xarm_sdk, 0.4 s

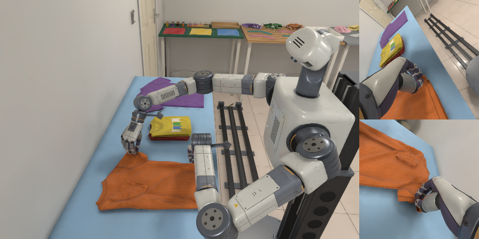R 681 -100 46, 0 -1 -100, 41 91 -1, 0, tips 16 43 122, 21 57 125, 4 58 124, -13 53 122, -27 56 109. L 385 -53 27, 0 3 -100, -8 100 3, 0, tips 15 -43 121, 21 -58 124, 4 -58 124, -13 -55 122, -27 -57 109. Base. Camera 426 797 816, 5 -83 -55, -100 -6 1
right.set_servo_cartesian([681.1, -100.1, 46.1, -179.4, 0.0, 155.9])
right.set_gripper_position(0)
right.move_thumb(16.1, 42.8, 122.0)
right.move_index(21.1, 57.3, 124.8)
right.move_middle(4.0, 57.6, 124.4)
right.move_ring(-12.5, 53.3, 121.6)
right.move_little(-27.3, 55.5, 109.2)
left.set_servo_cartesian([384.7, -52.5, 27.3, 178.1, 0.1, -175.4])
left.set_gripper_position(0)
left.move_thumb(15.5, -43.2, 121.3)
left.move_index(21.1, -57.8, 124.4)
left.move_middle(4.3, -57.6, 123.8)
left.move_ring(-12.5, -54.8, 122.1)
left.move_little(-27.4, -56.9, 109.3)
base.move(0.0, 0.0, 0.0)

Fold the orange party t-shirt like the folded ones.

right.set_servo_cartesian([679.0, -82.8, 70.4, -177.2, 1.1, 158.7])
right.set_gripper_position(3)
right.move_thumb(16.1, 49.8, 119.1)
right.move_index(20.4, 51.5, 122.5)
right.move_middle(4.1, 55.9, 123.5)
right.move_ring(-12.5, 53.4, 121.6)
right.move_little(-27.3, 56.2, 109.2)
left.set_servo_cartesian([384.3, -45.5, 36.7, 179.8, 0.1, -175.4])
left.move_thumb(15.9, -47.9, 119.4)
left.move_index(20.8, -53.4, 123.0)
left.move_middle(4.3, -56.5, 123.3)
left.move_ring(-12.5, -54.6, 122.0)
left.move_little(-27.3, -57.7, 109.3)
